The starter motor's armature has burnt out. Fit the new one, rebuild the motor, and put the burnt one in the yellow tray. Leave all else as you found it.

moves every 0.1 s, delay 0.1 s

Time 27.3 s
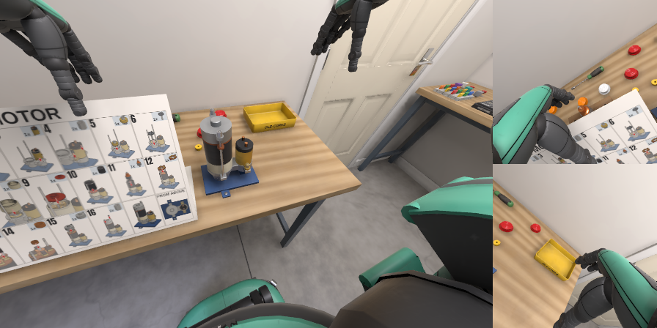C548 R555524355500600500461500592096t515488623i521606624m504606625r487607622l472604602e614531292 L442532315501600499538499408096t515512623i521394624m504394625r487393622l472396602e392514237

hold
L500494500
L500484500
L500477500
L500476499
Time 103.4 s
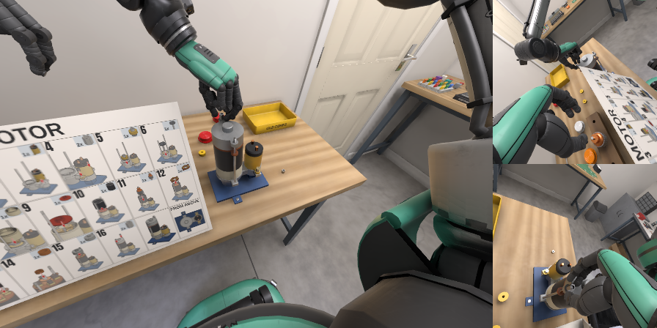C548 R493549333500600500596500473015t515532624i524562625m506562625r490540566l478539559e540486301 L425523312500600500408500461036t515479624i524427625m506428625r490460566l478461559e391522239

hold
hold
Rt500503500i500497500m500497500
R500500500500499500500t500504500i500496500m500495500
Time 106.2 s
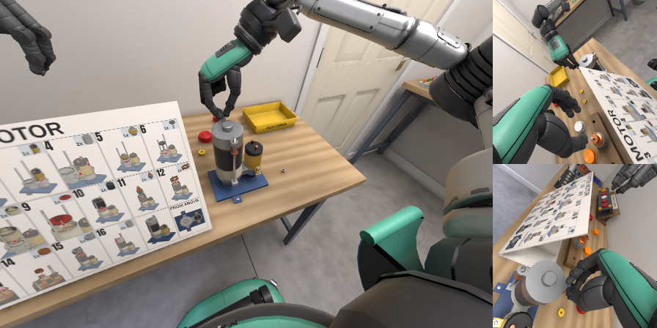C548 R494549333501600502405501469000t516539624i524556625m506553624r490542556l478542551e592517309 L425523312500600500408500461036t515479624i524427625m506428625r490460566l478461559e391522239

R498500501498438500500
R497500500499438500500i499492498r500501499e442499516
R497500499498442500500e444494510
R498499499499451499500
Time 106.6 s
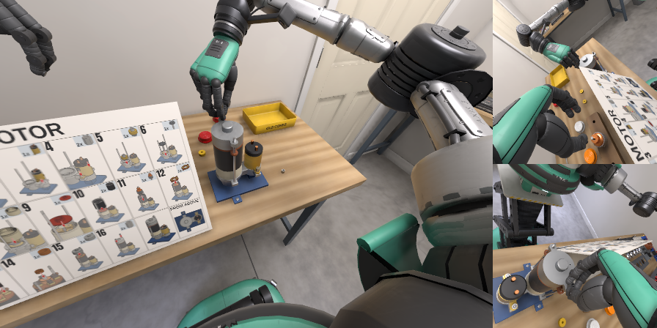C548 R493549333499600501473501404000t516540623i524555625m506553624r490543556l478542551e566518318 L425523312500600500408500461036t515479624i524427625m506428625r490460566l478461559e391522239

R498500498499459499500e463489500
R498500497499462499500e467467492 Le500499500
R498500498500462499500e467448482
R499499498500462499500e463446476
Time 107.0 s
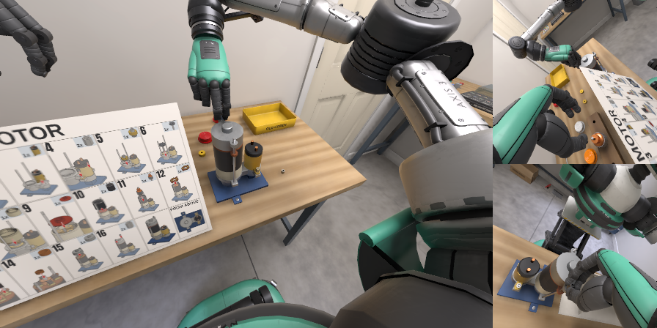C548 R492549333499600500531501405000t515539624i524554625m506553624r490543556l478542551e552505315 L425523312500600500408500461036t515479624i524427625m506428625r490460566l478461559e391522239

R499499499500462499500e465455473
R499499499500472499500e475472480
R500499499
hold
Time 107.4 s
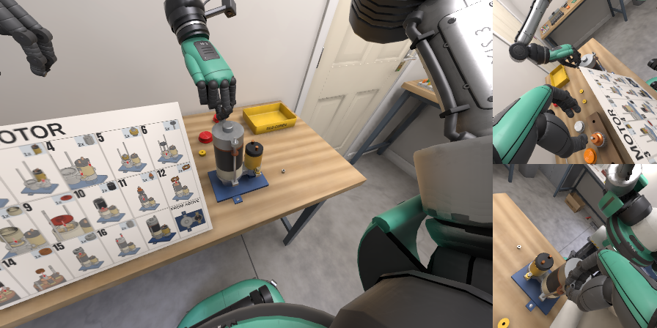C548 R493549333499600500564501423000t515539624i524554625m506553624r490543556l478542551e543493307 L425523312500600500408500461036t515479624i524427625m506428625r490460566l478461559e391522239

hold
hold
R500499499500502500500t500504499i499497499m500499500
R500498499500510500500t500499500i500501500m500501500e506506505
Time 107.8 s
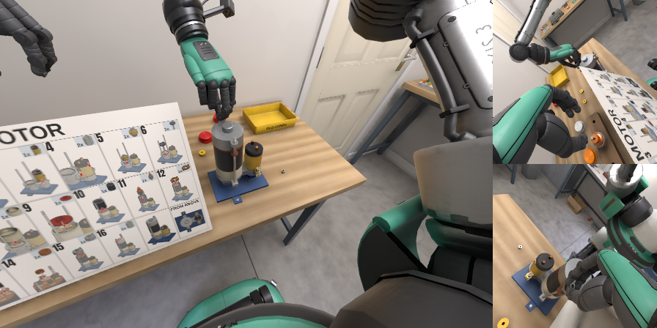C548 R493549333500600500563500423000t515539624i524554625m506553624r490543556l478542551e543493307 L425523312500600500408500461036t515479624i524427625m506428625r490460566l478461559e391522239

R500498500500520500500t500499500e513513510
R501498500500536500500t500499500i500502500m500502500e525518514
R501497500500550500500t500498500i500502500m500502500e538519514
R501497500499557500500t500496500i500504500m500504500e547519511
